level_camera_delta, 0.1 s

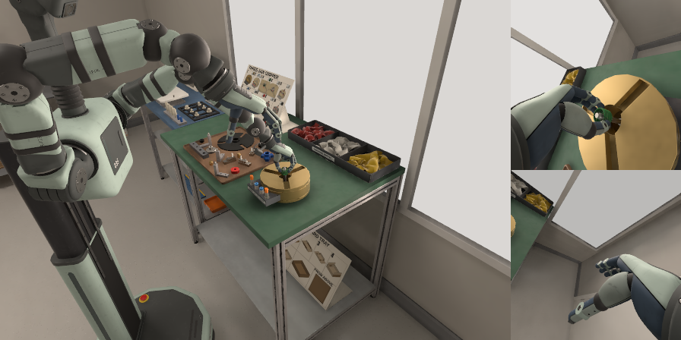R -28 304 600, 0 100 0, 100 0 6, 81, tips 13 -10 103, 18 89 104, 3 89 105, -11 90 102. L 62 663 1018, 0 100 0, -100 0 -3, 20, tips 12 -22 104, 20 -54 105, 5 -55 105, -8 -36 47. Base. Camera 762, -4 54 84, 100 7 0

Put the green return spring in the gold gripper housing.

R500500500500500500500 L500512500500500500485t501489498i499504499m500507497r500501501 B500500500
